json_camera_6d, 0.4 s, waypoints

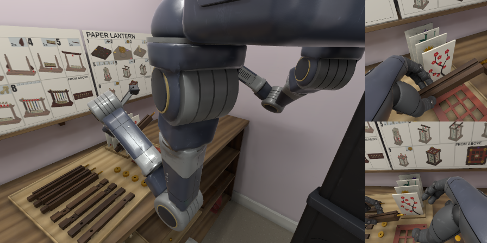R -44 -125 759, -52 84 -15, -69 -31 65, 56, tips 15 11 124, 24 82 125, 6 82 125, -10 40 67, -22 39 60. L -199 45 686, 36 61 71, 74 28 -61, 17, tips 15 -31 124, 24 -63 125, 6 -62 125, -10 -42 56, -22 -42 51. Base. Camera 498, 3 -91 -41
{"right": {"position": [-0.044, -0.125, 0.759], "rotation": [-0.500, -0.441, -0.745, -0.692, -0.314, 0.650], "gripper": 0.056, "thumb": [0.015, 0.011, 0.124], "index": [0.024, 0.082, 0.125], "middle": [0.006, 0.082, 0.125], "ring": [-0.010, 0.040, 0.067], "little": [-0.022, 0.039, 0.060]}, "left": {"position": [-0.199, 0.045, 0.686], "rotation": [0.572, -0.743, 0.348, 0.739, 0.283, -0.612], "gripper": 0.017, "thumb": [0.015, -0.031, 0.124], "index": [0.024, -0.063, 0.125], "middle": [0.006, -0.062, 0.125], "ring": [-0.010, -0.042, 0.056], "little": [-0.022, -0.042, 0.051]}, "base": [0.000, 0.000, 0.000]}

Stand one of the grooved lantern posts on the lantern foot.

{"right": {"position": [-0.052, -0.122, 0.759], "rotation": [-0.498, -0.449, -0.742, -0.688, -0.317, 0.654], "gripper": 0.056, "thumb": [0.015, 0.011, 0.124], "index": [0.024, 0.082, 0.125], "middle": [0.006, 0.082, 0.125], "ring": [-0.010, 0.040, 0.067], "little": [-0.022, 0.039, 0.060]}, "left": {"position": [-0.147, 0.011, 0.724], "rotation": [0.538, -0.826, 0.169, 0.693, 0.319, -0.647], "gripper": 0.002, "thumb": [0.017, -0.049, 0.119], "index": [0.023, -0.055, 0.123], "middle": [0.005, -0.053, 0.121], "ring": [-0.010, -0.042, 0.056], "little": [-0.021, -0.041, 0.051]}, "base": [0.000, 0.000, 0.000]}
